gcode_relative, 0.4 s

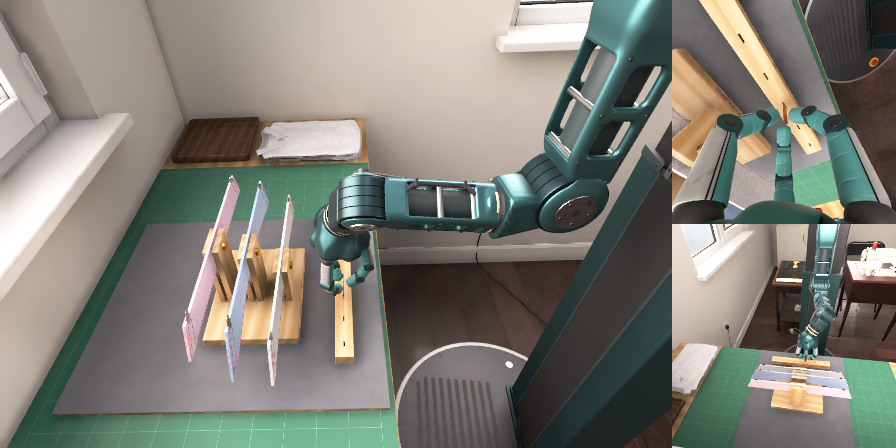R 388 -8 81, -1 0 -100, -59 81 0, 14, tips 0 -15 152, 13 8 152, -13 8 152. Base. Camera 327 457 649, 10 -73 -68, -99 -11 -4

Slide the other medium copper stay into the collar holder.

G91 G1 X0.0 Y0.0 Z0.0 A0.0 B0.0 C0.0 S9.0
M100 (thumb) 0.0 4.4 0.0
M100 (index) -4.4 -1.9 -0.3
M100 (middle) 3.8 -2.6 0.0
